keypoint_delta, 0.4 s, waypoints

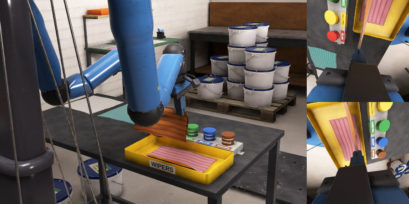R 88 451 1329, 10 98 14, 59 -17 79, 2. L -71 452 1446, 10 99 14, -59 17 -79, 2. Base. Camera 1485, -1 30 96, 100 3 0

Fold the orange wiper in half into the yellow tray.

R499500501504499503498501496 L499500501503499503497500496 B501433500
